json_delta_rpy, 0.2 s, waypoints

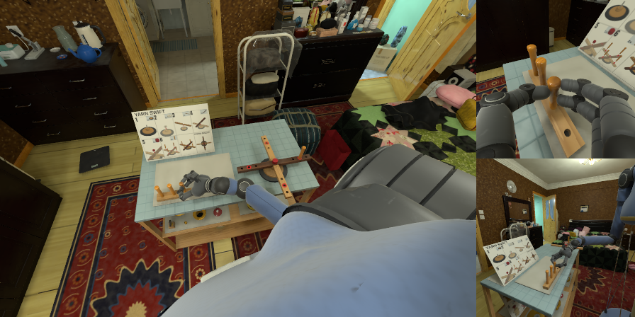R 666 -81 95, 70 52 -49, 60 -80 0, 12, tips 0 -20 158, 15 16 160, -15 13 160. Base. Head -34 52. Camera 114 -48 941, 50 -34 -79, -56 -83 0

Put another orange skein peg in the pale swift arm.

{"arm": {"grip": 0.00, "thumb": {"thumb_x": 0.0, "thumb_y": 9.8, "thumb_z": -4.1}, "index": {"index_x": 0.0, "index_y": -7.0, "index_z": -3.0}, "middle": {"middle_x": 0.0, "middle_y": -9.1, "middle_z": -4.1}}, "base": {"forward": -0.1, "left": -0.1, "turn_left": 0.0}}
